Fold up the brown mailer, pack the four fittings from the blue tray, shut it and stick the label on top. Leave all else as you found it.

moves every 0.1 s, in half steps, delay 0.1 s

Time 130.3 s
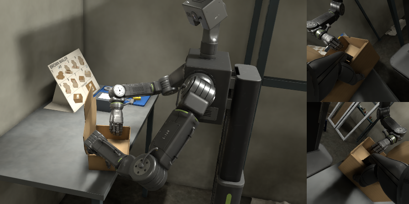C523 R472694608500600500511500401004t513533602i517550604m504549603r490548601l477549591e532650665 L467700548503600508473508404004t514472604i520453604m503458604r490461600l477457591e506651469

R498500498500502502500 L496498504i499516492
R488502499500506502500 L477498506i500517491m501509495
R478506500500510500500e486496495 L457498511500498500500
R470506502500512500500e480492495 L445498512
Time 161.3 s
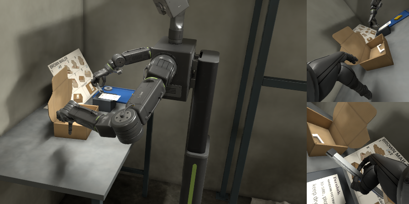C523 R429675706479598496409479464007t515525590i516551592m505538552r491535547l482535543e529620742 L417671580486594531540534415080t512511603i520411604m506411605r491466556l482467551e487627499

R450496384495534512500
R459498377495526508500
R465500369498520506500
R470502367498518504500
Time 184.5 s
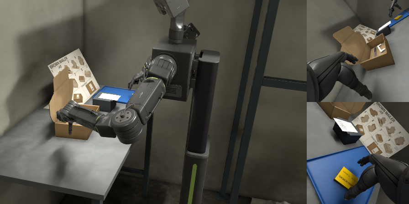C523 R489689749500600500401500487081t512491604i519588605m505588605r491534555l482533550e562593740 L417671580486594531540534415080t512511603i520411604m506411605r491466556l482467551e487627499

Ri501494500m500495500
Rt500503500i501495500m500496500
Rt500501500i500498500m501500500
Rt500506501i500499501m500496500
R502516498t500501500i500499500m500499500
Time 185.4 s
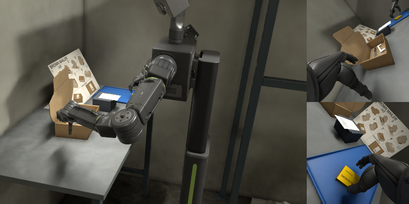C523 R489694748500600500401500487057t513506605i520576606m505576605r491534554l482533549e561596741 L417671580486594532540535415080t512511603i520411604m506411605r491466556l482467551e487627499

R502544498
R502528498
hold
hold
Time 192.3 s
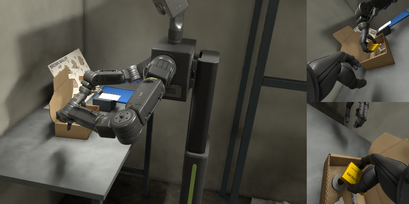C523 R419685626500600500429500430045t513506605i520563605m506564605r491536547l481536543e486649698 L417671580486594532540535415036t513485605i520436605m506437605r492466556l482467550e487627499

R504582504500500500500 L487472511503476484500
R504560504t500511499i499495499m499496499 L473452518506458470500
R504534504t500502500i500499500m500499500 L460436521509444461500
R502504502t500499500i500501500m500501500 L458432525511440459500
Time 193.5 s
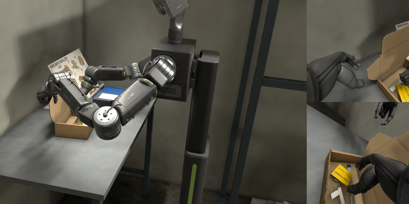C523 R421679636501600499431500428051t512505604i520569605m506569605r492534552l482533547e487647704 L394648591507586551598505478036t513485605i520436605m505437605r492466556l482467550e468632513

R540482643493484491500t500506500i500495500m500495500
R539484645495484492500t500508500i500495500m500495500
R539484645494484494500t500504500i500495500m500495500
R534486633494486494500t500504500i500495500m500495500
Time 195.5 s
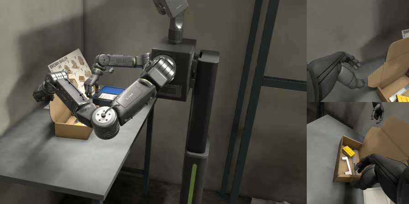C523 R431674673508600494442500419027t513519605i520558605m505559605r492534556l482533550e506637728 L391647592505583556598505483036t513485605i520436605m505437605r492466556l482467550e467634516

Re486440523
Re484438521
Re485442517
hold
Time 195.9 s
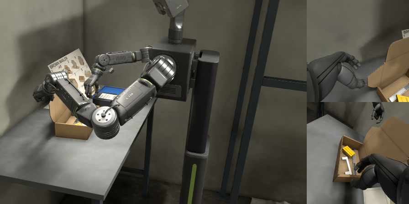C523 R431674673508600494442500419027t513519605i520558605m505559605r492534556l482533550e504628732 L391647592505583556598505483036t513485605i520436605m505437605r492466556l482467550e467634516

hold
hold
hold
R502524502500492500500 L505524518t500499500i500501500m500501500
R500546502500486500500 L507548537500498500500t500495500i500505500m500505500
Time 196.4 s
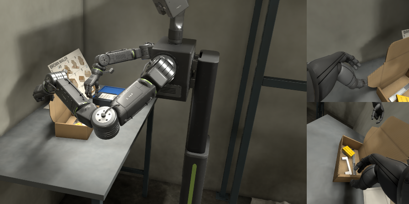C523 R431674673508599494442500419027t513519605i520558605m505559605r492534556l482533550e503623733 L391647592505583556598505483036t513485605i520436605m505437605r492466556l482467550e467634516

R498558502500484500500 L510566551500494500500
R498552502500488500500 L508562549500492500500t500495500i500505500m500505500
R500542502500492500500 L507544535500492500500t500496500i500505500m500505500
R502532500 L507524519t500496500i500505500m500505500
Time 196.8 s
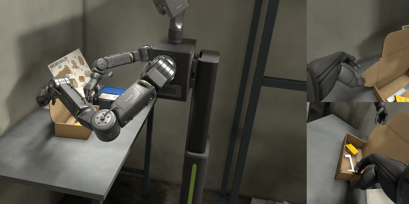C523 R430682674509599494448500415027t513519605i520558605m505559605r492534556l482533550e501627731 L392656599504583556599505485026t513480605i520441605m505442605r492466556l482467550e467639519

L505510508t500496500i500505500m500505500
R504512498m500501502 L504506504t500496500i500505500m500505500
L502504506t500496500i500505500m500505500
Rm500503503 L504506506502496500500t500495500i500505500m500505500
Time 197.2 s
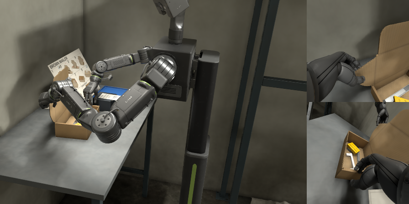C523 R430685674508600494450499414026t513519605i520558605m505557603r492534556l482533550e501628730 L393659601503583556599505487016t513476605i520448605m505448605r492466556l482467550e467641521

L516504507506478500500t500495500i500505500m500506500
Rm500505504 L530502506510458501500t500495500i500506500m500506500
L541500509516442501500t500495500i500506500m500506500
Rm500506505 L545498513520436503500t500495500m500500499
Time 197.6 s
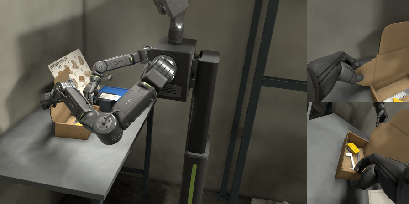C523 R430685673508600494450499414025t513519605i520558605m505556603r492534556l482533550e501628730 L394660602498581558600505497004t513470605i520453606m506454606r492466556l482467550e469644522

Rm500507505 L547500519528436506500t500497500m500502499
Rm500508505 L546502525531438510500t501495498i499503499m499504498e554576550
Rm500509505 L544502527533444512500t501499500i500501500m500503500
Rm500510505 L544502531531452510500t501501500i500499500m500502500
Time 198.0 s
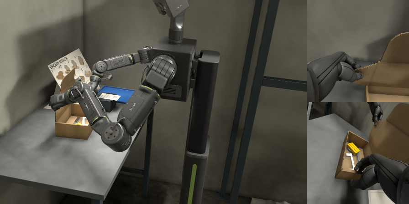C523 R430685673508600494450499414025t513519605i520558605m505555604r492534556l482533550e501628730 L401660604474573563594505533000t512467605i520456606m506453606r492466556l482467550e477655527

Rm501511505 L540502531522472508500t501503500i500499500m500502499
R506512502m501512505 L534504533512492503500t500501500m500504499
Rm501513505 L527506538504506500500t500501500m499503499
Rm501515505 L523506542t500503500i501494501m499502498
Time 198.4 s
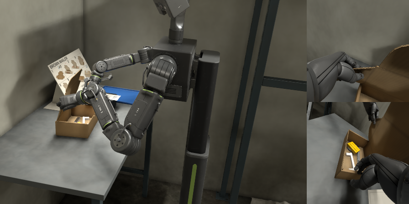C523 R430685674508600494449499414024t513520605i520558605m505554604r492534556l482533550e501628730 L406659608457562566585504552003t513469605i520456606m506450608r492466556l482467550e485663534

Rm501518505 L519504547500506500500t500508500i500489500m499496497
Rm501521506 L512506551t500501500i500492499m499504496
Rm501523506 L506506553t500504500i498493496m498503496
Rm502525506 L505502546496506498500i498498496m498508496
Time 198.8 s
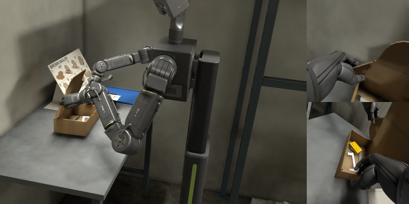C523 R430685674508600495449499414022t513520605i520558605m505551603r492534556l482533550e501628730 L409660614458561567586504550020t512474605i521443608m507440608r492466555l482467550e485665538

Rm502526505 L515490519488516495500t500508500i499493496m498500496e474484496
Rm502526505 L525478492480530493500i500497498
Rm502527505 L532472470473542490500t500511499i500495498m499494498
R502506494m502527505 L533470462469550492500t500506500i500499500
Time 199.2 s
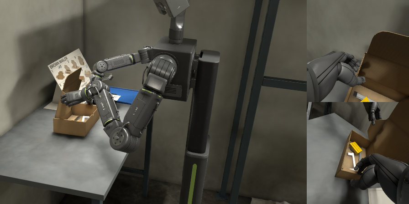C523 R430685675508600494449499414024t513520605i520558605m505554603r492534556l482533550e501628730 L411659618463565567589505544028t512479605i519433603m504443603r492466556l482467550e482664539

R502482498m502527505 L527476460466558494500t500503500m501494502
R500456506500502498500t500499500i500502500m501528504e499476510 L521482459464562497500t500498500i501500502m501496502
R491440517494518496500e505468516 L519488459464566499500t501489498i501503502m501501501r500500499
R484432531488538495500t500497500i500503500m499498499 L519490457464566499500t501481496i500508501m500507499r500500497l500500498
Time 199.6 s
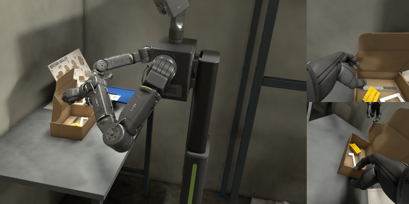C523 R430683675508599494449499414036t513520604i520559605m507577609r492534556l482533550e501627731 L416655612485578561599507515038t513485605i519431603m505437604r492466556l482467550e477654526

R477436538482554495500m499483498 L521494461464566501500t500501500i500502501m500501501r500500499l500500501
R473438544480562495500t500500499m499498499 L518500469466566502500t499506501i500504500m500501501r500500501l500500501
R468440548478564494500t501513497i499495499m499505498r500500498l500500498 L515516481468566506500i501504501
R464438550478564494500t500498500i500502500m499496498r499500500l500500499 L513530493471566510500i500502500
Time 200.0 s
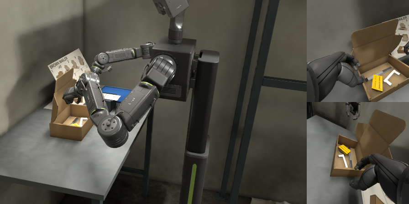C523 R426672680508598484429495430037t513517604i520562605m506572607r492534556l482533550e505622735 L420655605505589545597507477028t513478604i519435605m505439605r492466555l482467550e473641515

R458428553477564492500m500490498 L512546501475568514500
R454418555477564490500m500489499r500500501l500500501 L514552507477568514500t501495499i500501499m500503499r500500499l500500499
R446412554473562488500t500502500i500499500m500499500 L513556509479568516500t500499500i500502500m500501500r500500499l500500499
R436414547471562488500t501514497i499493499m500498499r500500498l501501499 L513556511477568516500t500497500i500501500m500501500
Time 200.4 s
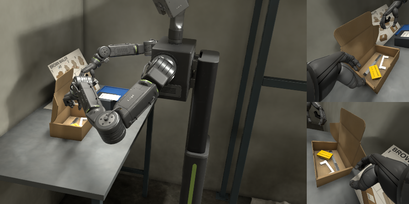C523 R419661688504595469408491461036t513517604i520563605m505568605r491534555l482533550e508618737 L422662604513595527581506441029t512480604i520438605m505440605r492466556l482467550e471637514

R420432530465556489500t502520495i499490498m500495498l501500498 L513558511477568516500t501490498i500505500m500504499r500500499l500500499
R409452511461550491500t500494501i500503500m500496500r500500501l501500500e444496474 L513554511477564514500t500501500i500500501m501500500r500500501l500500501
R430476499468534496500l500500501 L509540509485546511500t500495499i500503499m500503499r500499500l501500500
R460488495 L506520504t499506501i500501500m500498501r500500501l501500501
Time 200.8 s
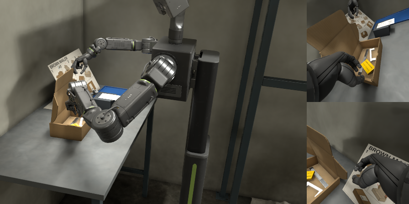C523 R407648694498587451400494494018t514530602i519556604m505564604r492534554l482533549e503615736 L424671606511599509552502415019t513474603i520441605m505443604r492466555l482467549e468638517

Li500501500m500498501
Lt500505501
hold
hold
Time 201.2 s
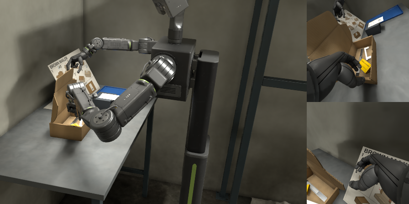C523 R401647693494583445400495503035t513516605i520563605m505564605r492534556l482533550e501615734 L424674606510599505542501409025t512479604i520442605m505441605r492466555l482467550e467638519

hold
hold
R500500496 L500500498
R502500496
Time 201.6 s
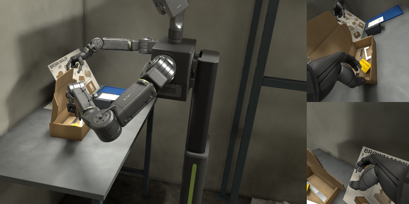C523 R401647693494583445400495503036t513515605i520563605m505564605r492534556l482533550e501615734 L424674606510599505543501410026t513480604i520442605m505441605r492466556l482467550e467638519

hold
hold
hold
R515516483501504508500t500502500 L485522491500514500500
R526532468503508516500t500509499i500497500m500497500r500500499 L469542484500524500500
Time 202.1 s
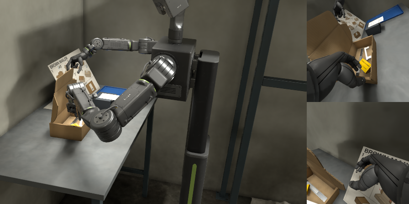C523 R401647693494583445400494502036t513515605i520563605m505564605r492534556l482533550e500616734 L424674606510599505543501410026t513480604i520442605m505441605r492466556l482467550e467638519

R533546454503512520500t500503500i500499500m500498500 L463554481500530500500
R530548452503512520500t500505500i500496500m500495500 L469552484500524500500
R519546455501510514500i500496500m500495500 L483544489500516500500
R509540461499508508500t500504500 L492534493
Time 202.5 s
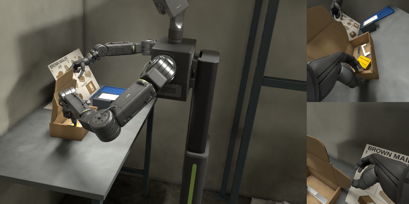C523 R405654687483583447401485508028t513520604i520561605m505561605r492534555l482533550e505618736 L419682604511599504530500404026t513480604i520442605m505441605r492466556l482467550e466639521

R502530472498506504500t500504500i500496500m500495500 L498522498
R499518484t500504500i500496500m500495500
R499510492t500504500i500496500m500495500 L502510498
R496506494t500504500i500496500m500495500 Lm500497502
